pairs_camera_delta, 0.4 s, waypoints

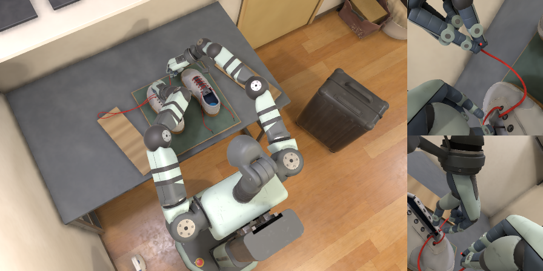R -137 -259 1516, -34 44 83, -89 14 -43, 0, tips 10 35 106, 14 43 105, 5 37 57, -8 35 50. L -193 -182 1536, -23 35 91, 52 84 -19, 5, tips 13 -26 104, 13 -52 105, 6 -37 63, -8 -33 56. Base. Camera 2260, 6 -35 -94

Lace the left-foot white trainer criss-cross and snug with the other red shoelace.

R: position x=+0 y=+0 z=+0 thumb thumb_x=+2 thumb_y=+11 thumb_z=-3 index index_x=+1 index_y=-9 index_z=-3 middle middle_x=+0 middle_y=+0 middle_z=+0 ring ring_x=+0 ring_y=+0 ring_z=+0 | L: position x=+0 y=+1 z=+0 rotation rx=-1.0 ry=-1.1 rz=+0.3 grip=-2 thumb thumb_x=+0 thumb_y=-1 thumb_z=+0 index index_x=+0 index_y=+2 index_z=+0 middle middle_x=+0 middle_y=+0 middle_z=+0 ring ring_x=+0 ring_y=+0 ring_z=+0
